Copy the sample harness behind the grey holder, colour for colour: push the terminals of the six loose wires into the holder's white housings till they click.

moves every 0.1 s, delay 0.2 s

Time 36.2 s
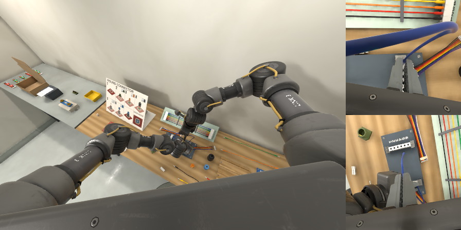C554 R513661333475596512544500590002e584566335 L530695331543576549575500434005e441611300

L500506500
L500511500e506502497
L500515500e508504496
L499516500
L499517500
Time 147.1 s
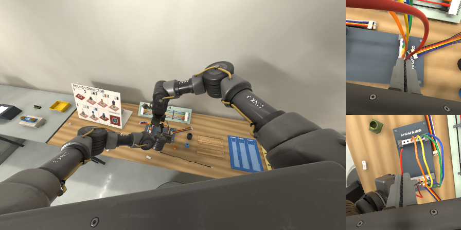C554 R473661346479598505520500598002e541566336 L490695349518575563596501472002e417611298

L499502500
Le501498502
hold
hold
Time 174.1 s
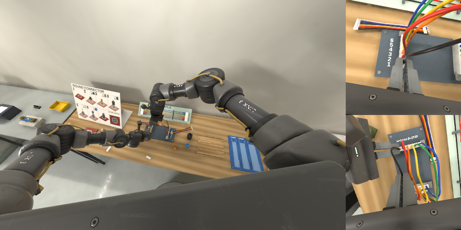C554 R469667351480598505519499598002e535570332 L455694352518576562596500472005e391601294

hold
hold
L500500499
hold
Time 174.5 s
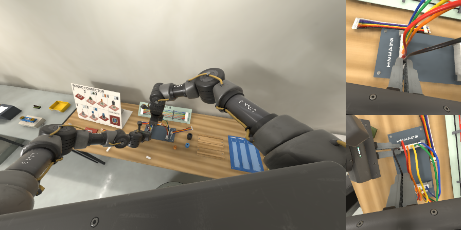C554 R469667351479598505519499598002e535570332 L455695352518576562596500472005e392601294

hold
L500505499
L500509499
L500513499
L500513498
L500512498
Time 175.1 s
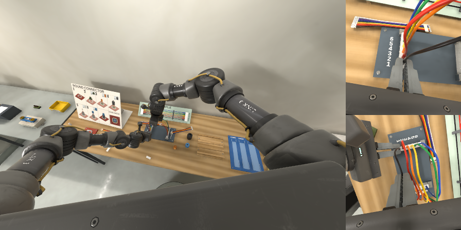C554 R469667351479598505519499598002e535570333 L455697352518576562596500472005e392602294

hold
L500504499
L500501499e501496504
L500500499
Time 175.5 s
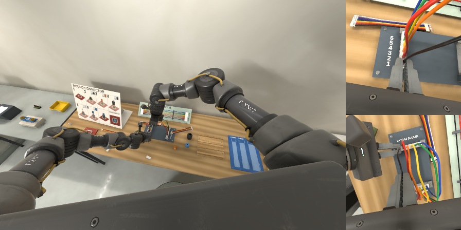C554 R469667351479598505519499598002e535570333 L455698352518575563596500472005e393604294

hold
hold
hold
R500500500500500500518 L500500499500500501515
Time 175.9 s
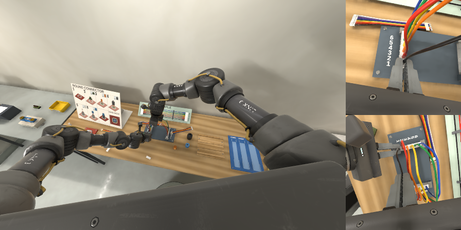C554 R469667351479598505519499598002e535570332 L455698352518576562596500472005e393603294

R500500500
hold
hold
hold
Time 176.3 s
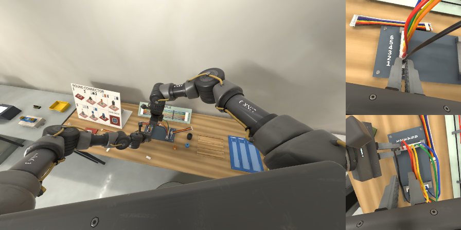C554 R469667351479598505519499598020e535570332 L455698351517576562596501472020e393603294

hold
R501497500 L500498498
R501492500 L499496494
R505485498 L494491487
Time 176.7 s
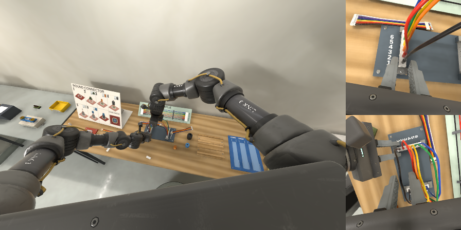C554 R469667351480598505519499598020e536570332 L455698351517576562596501472020e393603294

R513479495 L488485480
R525477491500500500540e531481511 L479479475500500500540
R538479486499500500540e542481512 L472474474500500500540
R549484483499500500540e550483511 L465471475500500500540
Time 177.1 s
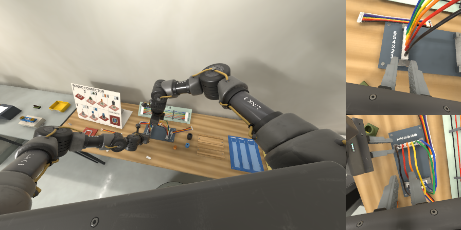C554 R472661350479598505519499598020e539567334 L452694346517576562596501472020e389601292

R555488481499500500538 L462468478500500500532e458471480
R557491480 L463470479e461471478
R558491479 L466472483e466473477
R555492480 L473480485e473480479
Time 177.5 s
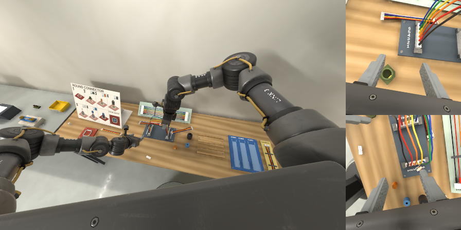C554 R494654342479598505519499598066e563559338 L436680336517576562596501472066e370589284

R550492482500500500500 L481485491
R539494486 L490492495
R527497491 L496497498
R515498496
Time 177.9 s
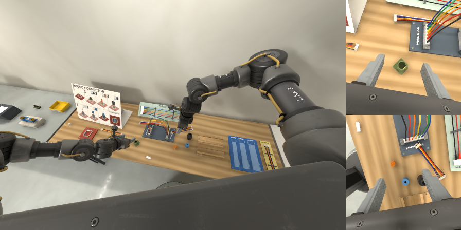C554 R513651335479598505520499598066e582556337 L428674332517576562596501472066e362583278

hold
R501500499
L499500500
hold
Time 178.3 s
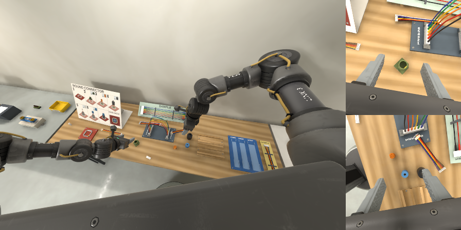C554 R517651334479598505519499598066e586556336 L428674331517576562596501472066e361583277

hold
hold
hold
hold
hold
